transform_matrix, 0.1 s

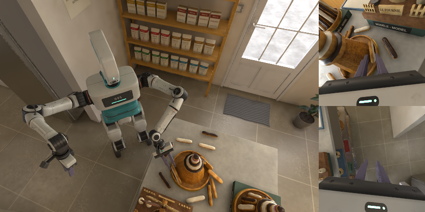R 503 -364 314, 13 -22 -97, -87 -50 0, 32. L 630 183 80, 62 20 -76, -5 -96 -29, 27. Base. Camera 931 -24 1276, -53 22 -82, 39 92 -1
right matrix: 0.482 -0.867 0.129 0.503 -0.838 -0.499 -0.223 -0.364 0.257 -0.001 -0.966 0.314; gripper: 0.032
left matrix: 0.787 -0.049 0.615 0.630 -0.216 -0.956 0.200 0.183 0.578 -0.290 -0.762 0.080; gripper: 0.027
base: 0.000 0.000 0.000

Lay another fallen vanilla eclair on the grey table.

right matrix: 0.482 -0.867 0.129 0.503 -0.838 -0.499 -0.222 -0.364 0.257 -0.001 -0.966 0.314
left matrix: 0.790 -0.045 0.612 0.631 -0.202 -0.961 0.189 0.183 0.579 -0.273 -0.768 0.080
